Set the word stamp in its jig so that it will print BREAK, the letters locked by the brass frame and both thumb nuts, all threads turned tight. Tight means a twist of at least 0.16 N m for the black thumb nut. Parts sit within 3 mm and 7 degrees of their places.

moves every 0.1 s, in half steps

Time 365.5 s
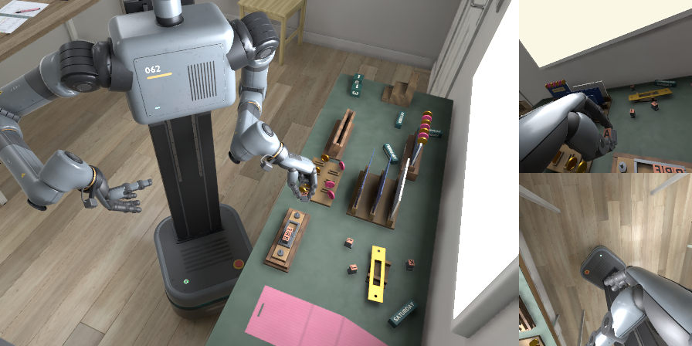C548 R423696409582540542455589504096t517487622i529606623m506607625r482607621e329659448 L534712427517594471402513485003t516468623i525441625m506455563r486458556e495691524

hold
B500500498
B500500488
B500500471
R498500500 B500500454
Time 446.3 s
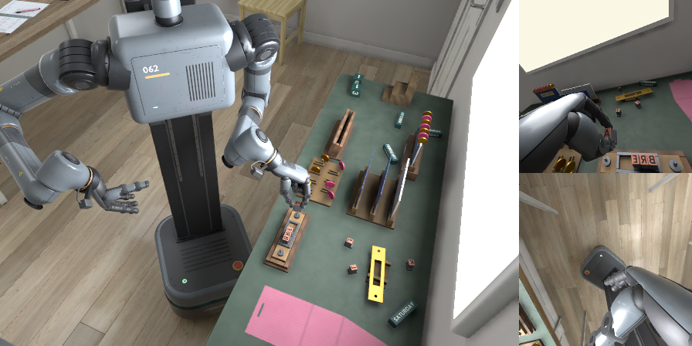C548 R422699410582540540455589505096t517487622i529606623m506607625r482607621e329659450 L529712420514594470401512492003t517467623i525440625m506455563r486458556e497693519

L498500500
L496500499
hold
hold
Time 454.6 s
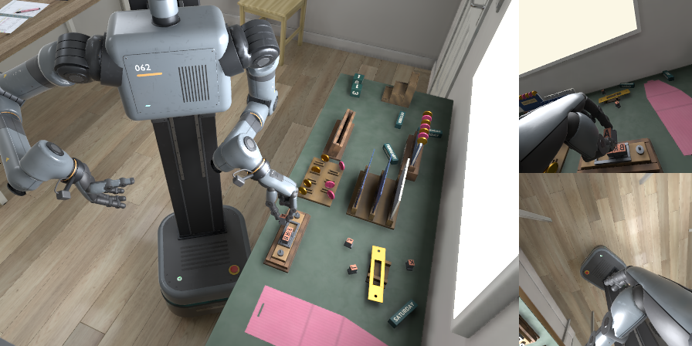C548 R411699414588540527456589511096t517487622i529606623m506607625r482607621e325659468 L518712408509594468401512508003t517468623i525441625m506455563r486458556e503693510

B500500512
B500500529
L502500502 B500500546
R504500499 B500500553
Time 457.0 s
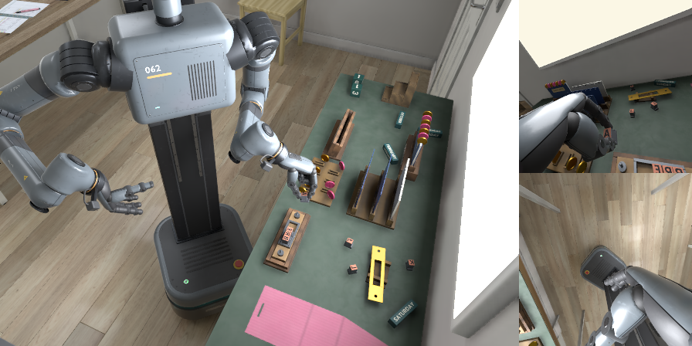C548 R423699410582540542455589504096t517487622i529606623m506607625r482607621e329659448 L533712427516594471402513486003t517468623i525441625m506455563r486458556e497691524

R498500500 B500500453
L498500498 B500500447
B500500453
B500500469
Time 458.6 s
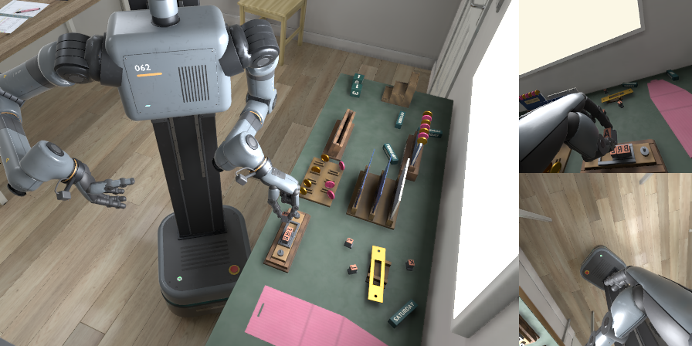C548 R411699414588540528456589511096t517487622i529606623m506607625r482607621e325659467 L519712409509594469401512507003t517468623i525441625m506455563r486458556e502692512

L489502486
hold
L500500500
hold
B500500502
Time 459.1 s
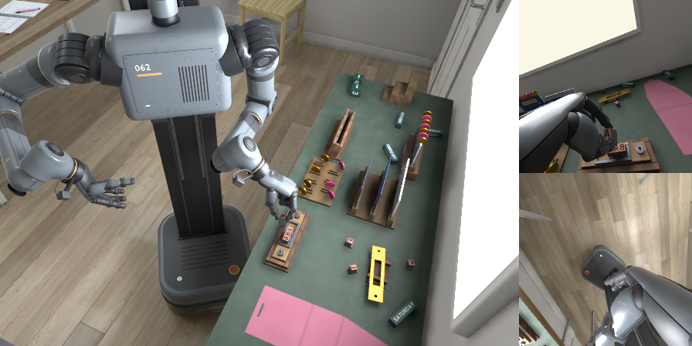C548 R411699414588540527456589511096t517487622i529606623m506607625r482607621e325659467 L518712408509594468401512508003t517468623i525441625m506455563r486458556e502693510

B500500512
B500500529
R502500500 L502500502 B500500546
B500500552
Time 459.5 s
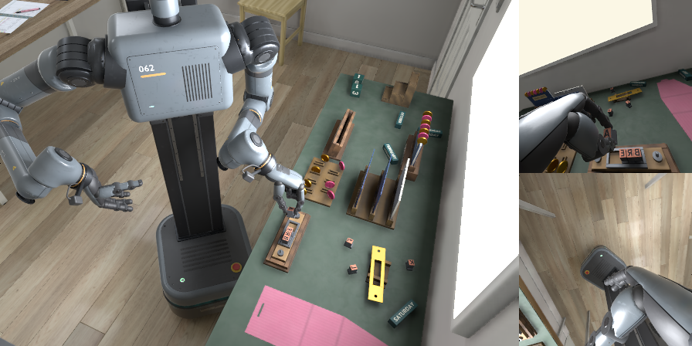C548 R418699411585540536455589507096t517487622i529606623m506607625r482607621e326659459 L525712416512594469401512498003t517468623i525441625m506455563r486458556e500693515

B500500547
B500500532
hold
L496498499
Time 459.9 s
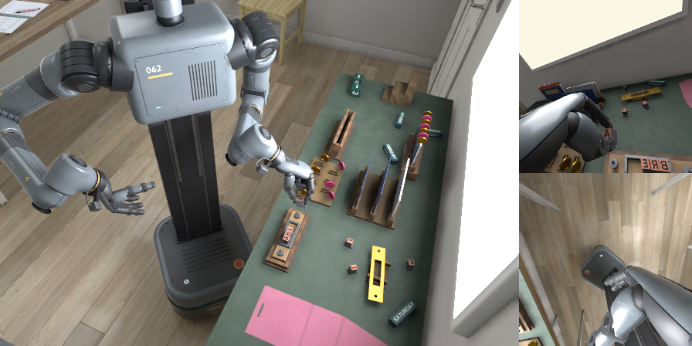C548 R424699409581540543455589503096t517487622i529606623m506607625r482607621e330659446 L531712423515594470401512490003t517468623i525441625m506455563r486458556e497693521

hold
hold
hold
hold
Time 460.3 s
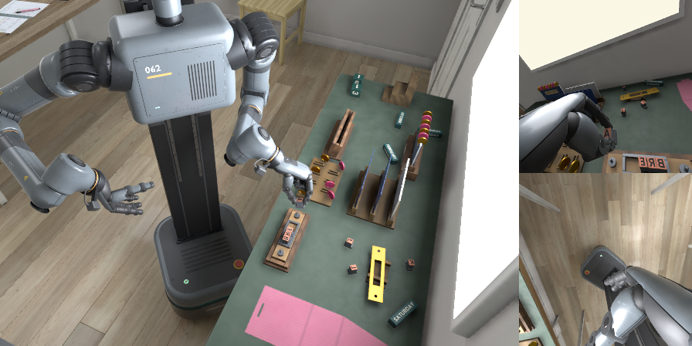C548 R424699410581540542455589504096t517487622i529606623m506607625r482607621e330659447 L530712422514594470401512491003t517468623i525441625m506455563r486458556e497693520

hold
L500500502
L507498511500496500500t503485496
L513496520500494500500
L516498523500494500500
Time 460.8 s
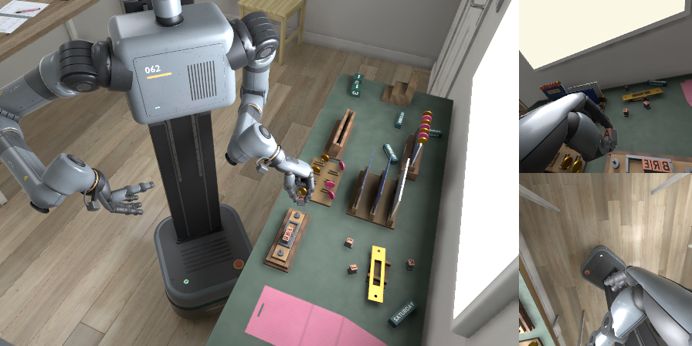C548 R424699409581540542455589504096t517487622i529606623m506607625r482607621e330659447 L531711424515594471401512488003t516468624i525441625m506455563r486458556e496692522

L516504523500492500500
L509504514
hold
hold
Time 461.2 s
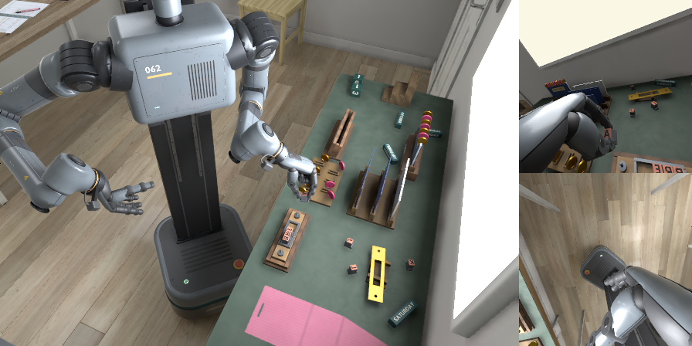C548 R424699410581540542455589504096t517487622i529606623m506607625r482607621e330659447 L534712427516594471402512485003t516468624i525441625m506455563r486458556e496691524

hold
B500500495
B500500480
B500500461
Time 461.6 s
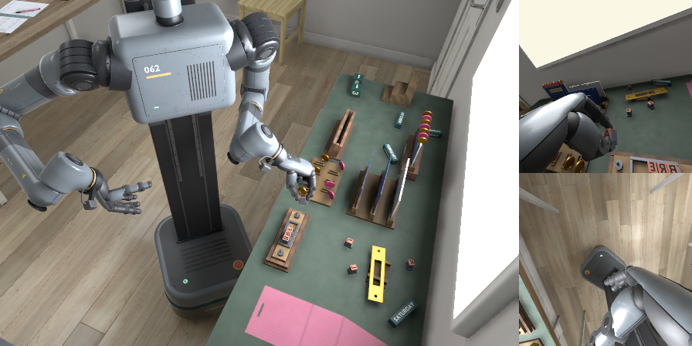C548 R421699410583540539455589505096t517487622i529606623m506607625r482607621e329659450 L532712424515594471401512488003t516468624i525441625m506455563r486458556e497691523

R498500500 L498498498 B500500449
R496500501 B500500449
B500500460
B500500478
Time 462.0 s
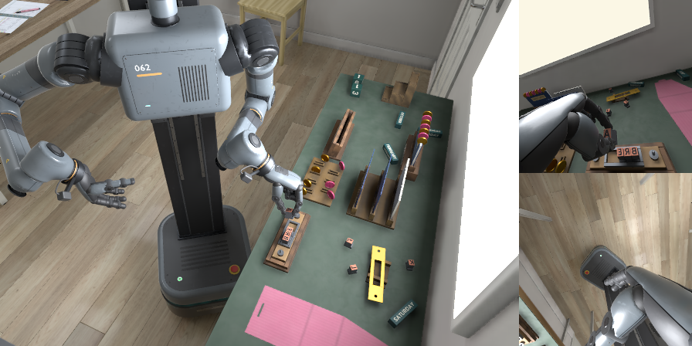C548 R410699414588540527456589512096t517487622i529606623m506607625r482607621e325659467 L522712412511594469401512502003t516468624i525441625m506455563r486458556e501691514

hold
R504500499 L504502501
L502500502
hold
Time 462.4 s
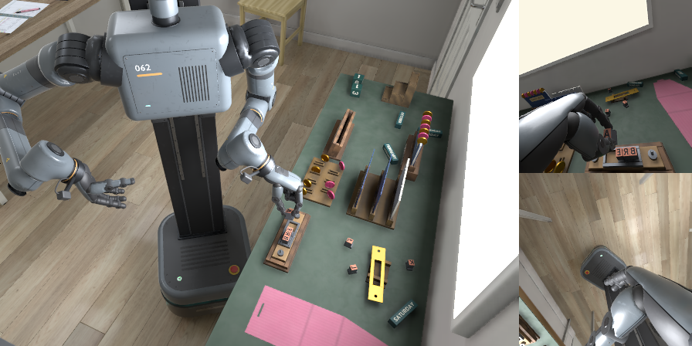C548 R411699414588540527456589512096t517487622i529606623m506607625r482607621e325659468 L522712412511594469401512502003t516468624i525441625m506455563r486458556e502691514

hold
hold
hold
L492498492500504500500
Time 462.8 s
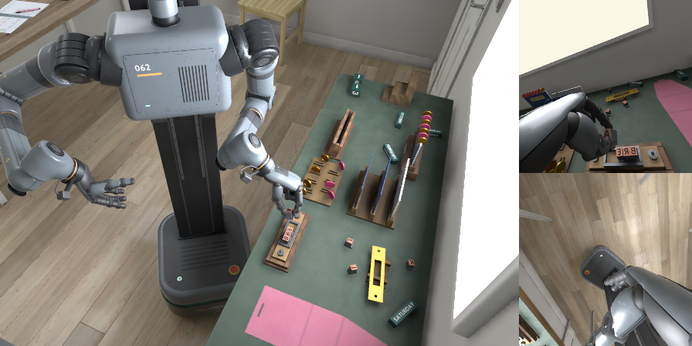C548 R411699414588540527456589511096t517487622i529606623m506607625r482607621e325659467 L522712412511594469401512502003t516468624i525441625m506455563r486458556e502691514

L484496483500506500500
L481500478500508500500
L481504480500508500500
L489502488
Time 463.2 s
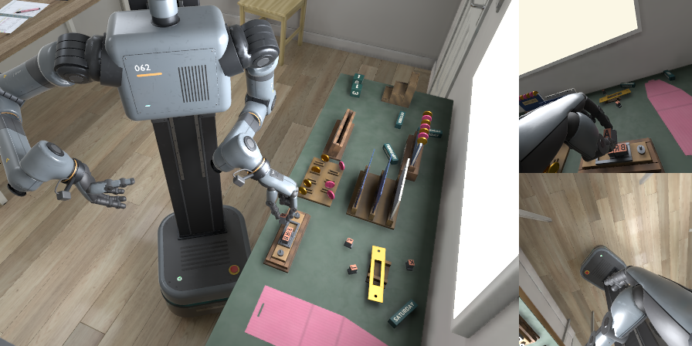C548 R411699414588540527456589512096t517487622i529606623m506607625r482607621e325659467 L518712408509594468401512508003t516468624i525441625m506455563r486458556e502693511

hold
hold
hold
B500500505
B500500519
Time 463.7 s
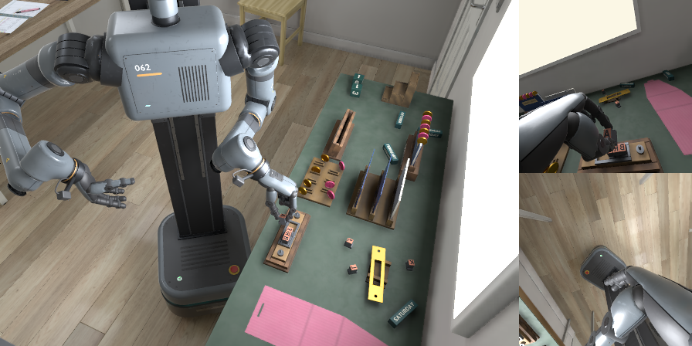C548 R411699414588540528456589511096t517487622i529606623m506607625r482607621e325659467 L518712408509594468401512508003t516468624i525441625m506455563r486458556e501693510

B500500538
B500500551
R504500499 L504502501t504484495i499515494 B500500552
B500500541
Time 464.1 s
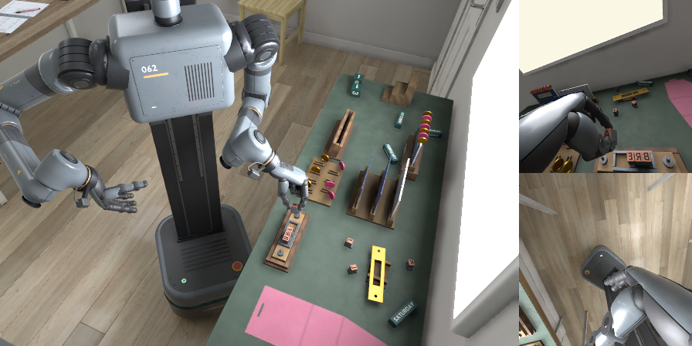C548 R421699410583540539455589505096t517487622i529606623m506607625r482607621e328659452 L528712419513594470401512494003t516468624i525441625m506455563r486458556e498693518

B500500523
L496498499
R496500501
hold
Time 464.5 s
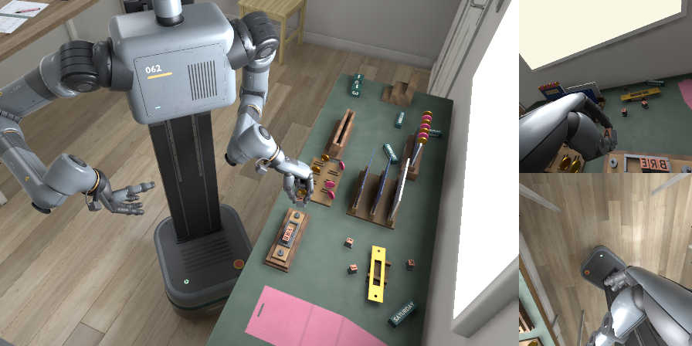C548 R424699410581540543455589503096t517487622i529606623m506607625r482607621e330659447 L530712423515594470401512490003t516468624i525441625m506455563r486458556e496693521

hold
hold
hold
hold
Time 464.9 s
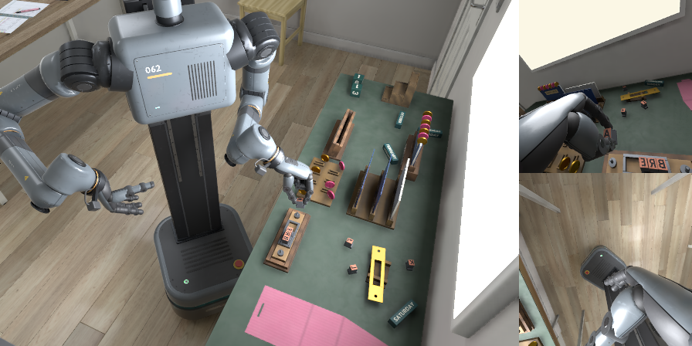C548 R424699410581540542455589504096t517487622i529606623m506607625r482607621e330659447 L530712422514594470401512490003t516468624i525441625m506455563r486458556e496693521

L506498509500498500500
L513496520500494500500
L516500525500492500500
L516504523500492500500
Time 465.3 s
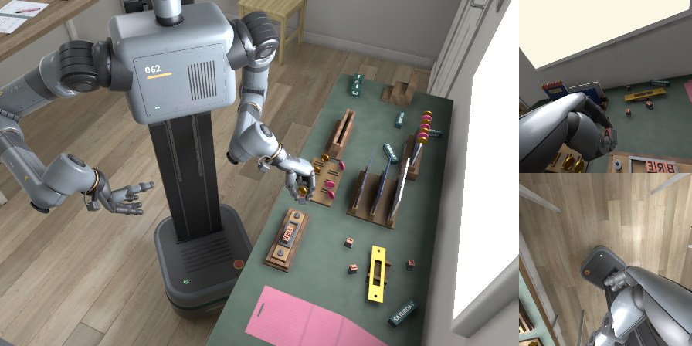C548 R424699410581540542455589504096t517487622i529606623m506607625r482607621e330659447 L532711426515594471402512487003t516468624i525441625m506455563r486458556e495692523

L509502514
hold
hold
hold
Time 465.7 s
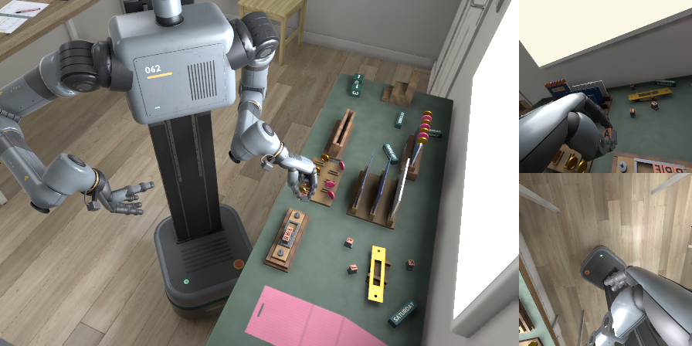C548 R424699410581540542455589504096t517487622i529606623m506607625r482607621e330659447 L534712427516594471402512485003t516468624i525441625m506455563r486458556e495691524

B500500495
B500500480
B500500461
R498500500 L498500498 B500500448
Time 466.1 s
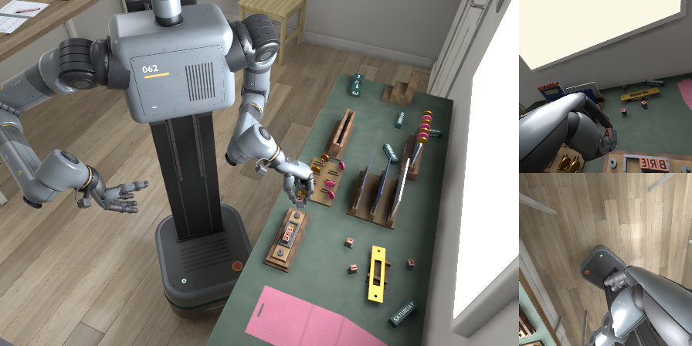C548 R418699411584540536455589507096t517487622i529606623m506607625r482607621e328659453 L529712420514594470401512492003t516468624i525441625m506455563r486458556e497691521

R496500501 B500500449
B500500461
B500500481
L502500502
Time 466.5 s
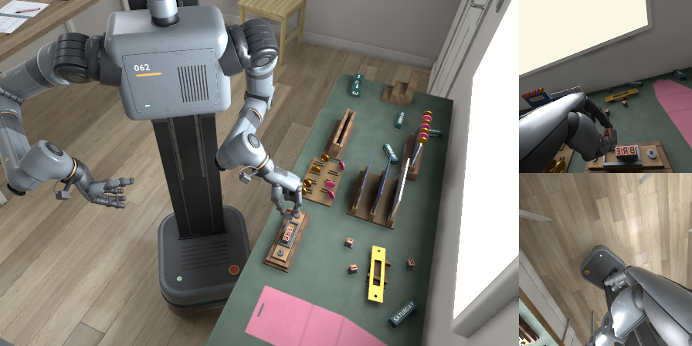C548 R410699414588540527456589512096t517487622i529606623m506607625r482607621e325659468 L522712412511594469401512502003t516468624i525441625m506455563r486458556e501691514

R504500499 L504500501
hold
hold
hold
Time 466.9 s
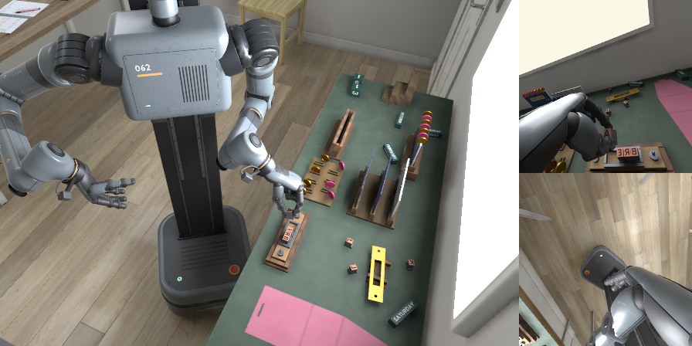C548 R411699414587540528456589511096t517487622i529606623m506607625r482607621e325659467 L523712412511594469401512502003t516468624i525441625m506455563r486458556e501691514

hold
L500500500
hold
hold
L492498492500504500500
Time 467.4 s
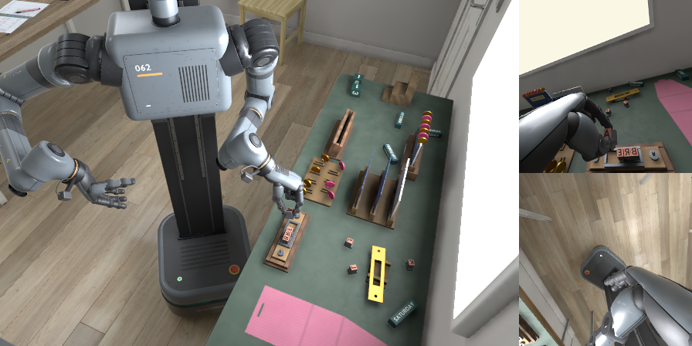C548 R411699414587540528456589511096t517487622i529606623m506607625r482607621e325659467 L522712412511594469401512502003t516468624i525441625m506455563r486458556e501691515

L483496481502506500500
L479500478500508500500
L481504480498508500500
L489502488
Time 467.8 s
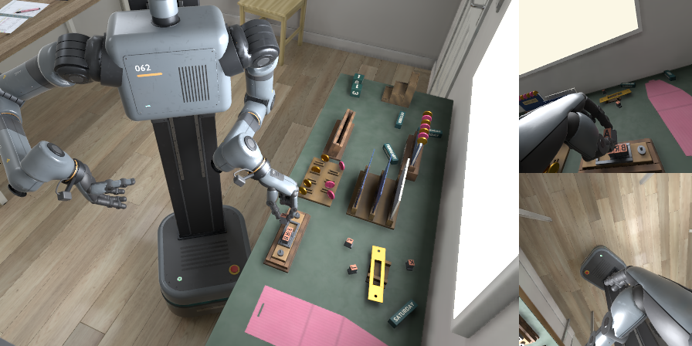C548 R411699414587540528456589511096t517487622i529606623m506607625r482607621e325659467 L518712408509594468401512508003t516468624i525441625m506455563r486458556e501693511

hold
hold
L500500500
hold
B500500506
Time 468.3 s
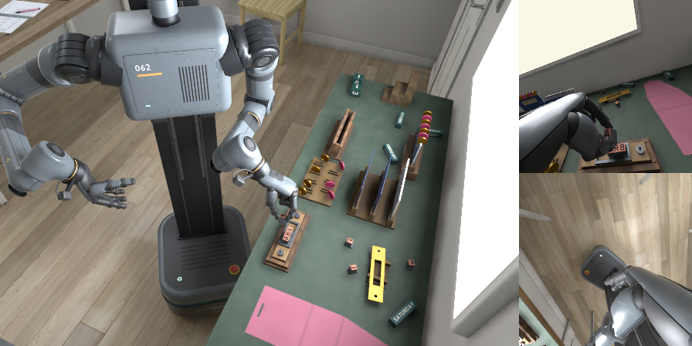C548 R411699414587540528456589511096t517487622i529606623m506607625r482607621e325659467 L518712408509594468401512508003t516468624i525441625m506455563r486458556e501693511

B500500520
B500500538
L502500502 B500500550
R504500499 B500500550
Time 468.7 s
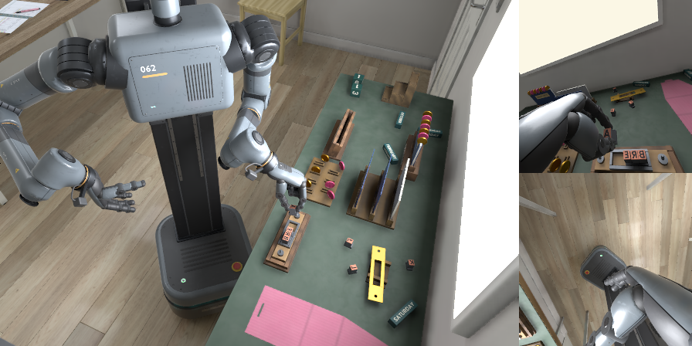C548 R420699411584540538455589506096t517487622i529606623m506607625r482607621e327659456 L527712417513594469401512496003t516468624i525441625m506455563r486458556e498693516

B500500539
B500500521
R496500501
L498500498
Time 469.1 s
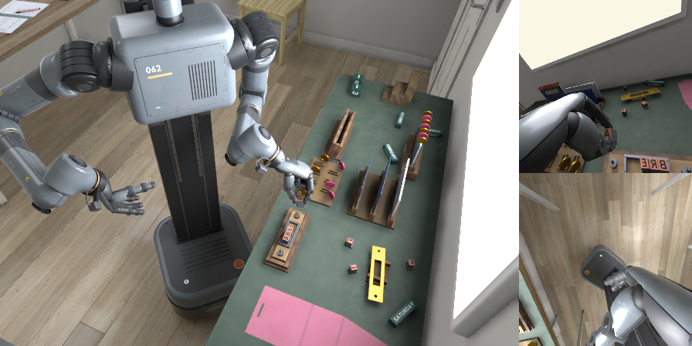C548 R424699410581540543455589503096t517487622i529606623m506607625r482607621e330659447 L530712423515594470401512490003t516468624i525441625m506455563r486458556e495693521

hold
hold
hold
hold
hold
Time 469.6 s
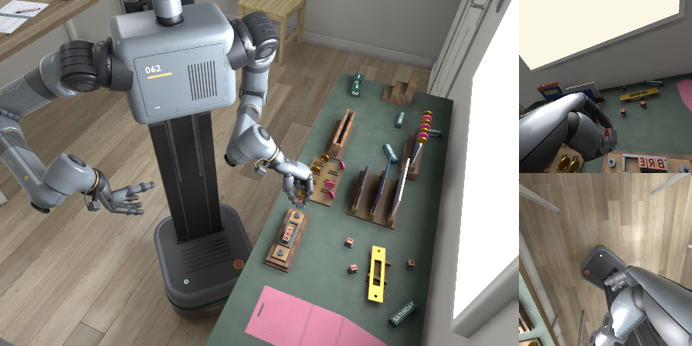C548 R424699410581540542455589504096t517487622i529606623m506607625r482607621e330659447 L530712422514594470401512491003t516468624i525441625m506455563r486458556e495693521

L507498511500496500500
L513496520500494502500
L516498525500494500500
L516502523502492498500
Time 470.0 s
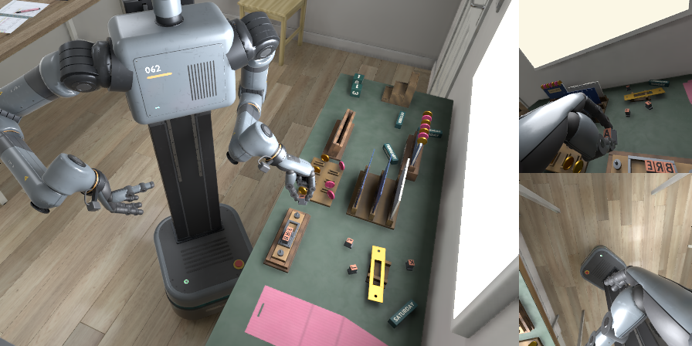C548 R424699410581540542455589504096t517487622i529606623m506607625r482607621e330659447 L532711425515594471402512487003t516468624i525441625m506455563r486458556e495692523

L509502514
hold
hold
hold
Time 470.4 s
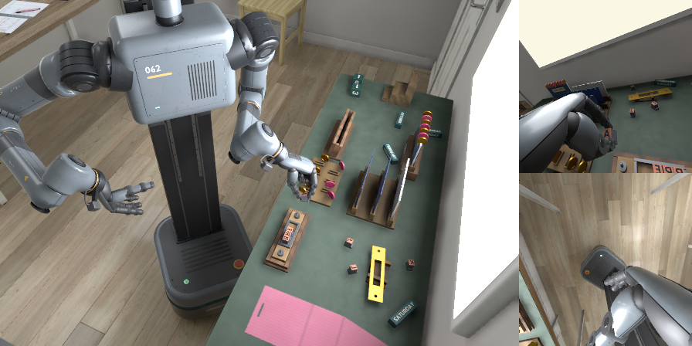C548 R424699410581540542455589504096t517487622i529606623m506607625r482607621e330659447 L534712427517594472402513485003t516468624i525441625m506455563r486458556e494691524

B500500498
B500500489
B500500471
R498500500 B500500454
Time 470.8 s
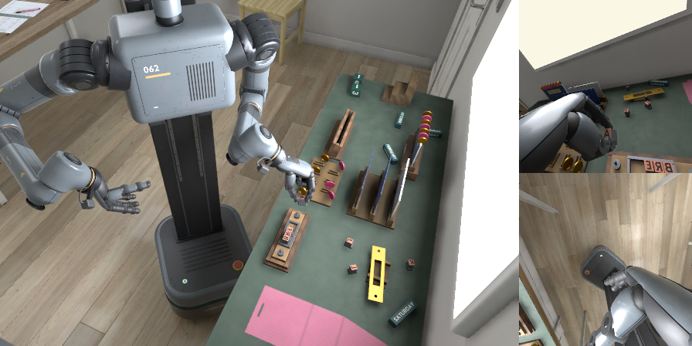C548 R420699411583540538455589506096t517487622i529606623m506607625r482607621e328659451 L531712422515594471401512490003t516468624i525441625m506455563r486458556e496691522

L498500498 B500500447
B500500453
B500500469
B500500488
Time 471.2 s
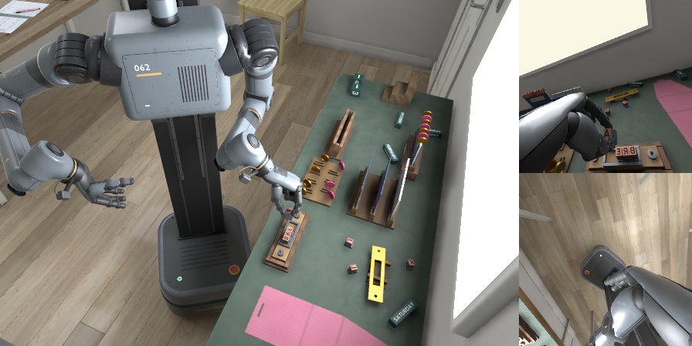C548 R410699414588540527456589512096t517487622i529606623m506607625r482607621e325659468 L521712411511594469401513503003t516468624i525441625m506455563r486458556e500691514

R504500499 L504500501
hold
L500500502
hold
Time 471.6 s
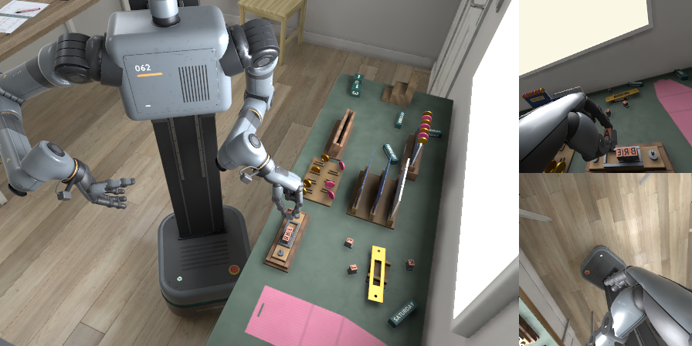C548 R411699414588540528456589511096t517487622i529606623m506607625r482607621e325659467 L522712412511594469401513502003t516468624i525441625m506455563r486458556e500691514

hold
hold
L500500498
L492498492500504500500
L484496483500506502500
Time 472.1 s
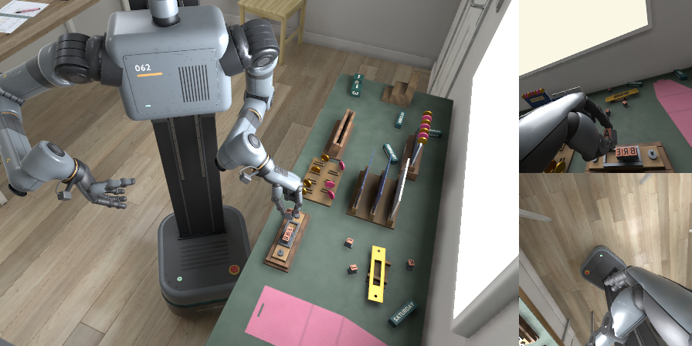C548 R411699414587540528456589511096t517487622i529606623m506607625r482607621e325659467 L521712411511594469401513503003t516468624i525441625m506455563r486458556e500691514

L481500480500508502500e516508480
L481504480498508500500e521506485
L489502488
L497500497
